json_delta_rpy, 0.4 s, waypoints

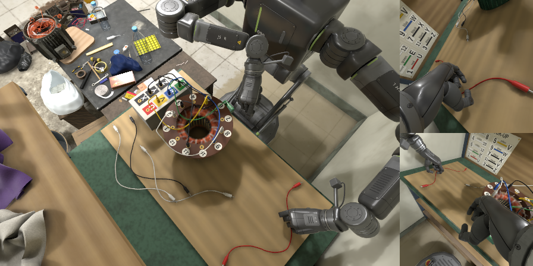R 302 154 154, -12 32 -94, 94 34 0, 14, tips 17 26 106, 17 67 107, 7 43 74, -10 41 66, -21 39 60. L 462 509 35, 0 1 -100, -77 64 0, 9, tips 17 -30 106, 18 -63 108, 6 -44 74, -10 -40 66, -22 -39 60. Base. Camera 687 294 832, -23 -29 -93, -74 67 -2

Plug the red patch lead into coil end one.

{"right": {"position": {"x": 0.1, "y": 0.0, "z": 0.0}, "grip": 0.14, "thumb": {"thumb_x": 0.1, "thumb_y": 0.2, "thumb_z": 0.0}, "index": {"index_x": -0.4, "index_y": -0.5, "index_z": -0.1}, "middle": {"middle_x": 0.0, "middle_y": 0.0, "middle_z": -0.5}, "ring": {"ring_x": 0.0, "ring_y": 0.0, "ring_z": 0.1}, "little": {"little_x": 0.2, "little_y": 0.0, "little_z": 0.3}}, "left": {"position": {"x": -3.2, "y": -3.5, "z": -25.6}, "rotation": {"roll": 0.0, "pitch": -0.1, "yaw": 0.0}, "grip": 0.00, "thumb": {"thumb_x": 0.5, "thumb_y": -4.9, "thumb_z": -2.0}, "index": {"index_x": 1.1, "index_y": 6.1, "index_z": -2.5}, "middle": {"middle_x": 0.0, "middle_y": 0.0, "middle_z": -0.4}, "ring": {"ring_x": 0.0, "ring_y": 0.0, "ring_z": -1.0}, "little": {"little_x": 0.1, "little_y": 0.0, "little_z": -1.3}}}
